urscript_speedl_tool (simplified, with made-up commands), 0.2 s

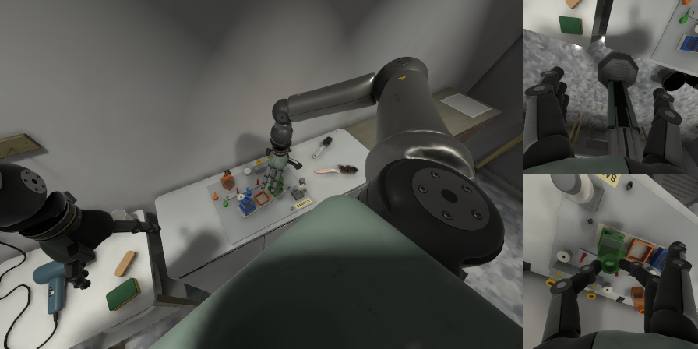R 71 650 483, 1 100 -1, -51 0 -86, 22, tips 0 -22 145, 23 87 141, 0 18 146, -23 87 141. L -309 421 109, 0 100 0, 78 0 63, 126, tips 0 76 145, 23 -74 147, 0 -74 147, -23 -74 147. Base. Head -39 53. Camera 801, 0 80 60, 100 0 0

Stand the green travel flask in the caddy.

right: speedl(in_tool([-0.002, 0.012, 0.028, 0.00, -0.01, -0.02]), a=5)
right: rq_move(240)
right: set_thumb([0.000, 0.000, 0.000])
right: set_index([0.000, 0.000, 0.000])
right: set_middle([0.000, 0.000, 0.000])
right: set_ring([0.000, 0.000, 0.000])
left: speedl(in_tool([-0.001, 0.002, 0.000, 0.00, 0.00, 0.00]), a=5)
left: rq_move(0)
left: set_thumb([0.000, 0.000, 0.000])
left: set_index([0.000, 0.000, 0.000])
left: set_middle([0.000, 0.000, 0.000])
left: set_ring([0.000, 0.000, 0.000])
set_base([0.000, 0.000, 0.00])
set_head([0.00, 0.00])
